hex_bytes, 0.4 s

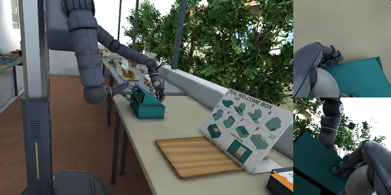R -36 312 1134, 85 44 28, 40 -89 20, 49, tips 11 -12 123, 26 51 126, 4 54 125, -13 50 120, -28 49 109. L 95 330 1157, -22 69 -69, -79 -54 -29, 77, tips 15 -2 124, 21 -93 125, 4 -94 126, -13 -97 122, -26 -95 107. Base. Camera 1234, 3 28 96, 99 -11 0

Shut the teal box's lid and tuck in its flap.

80F7888427B47D38107928008008008008008008008008008008008008008008007E081481A8527F38662BE8048178028007EF7FE8008008008038227FF800800800800800800
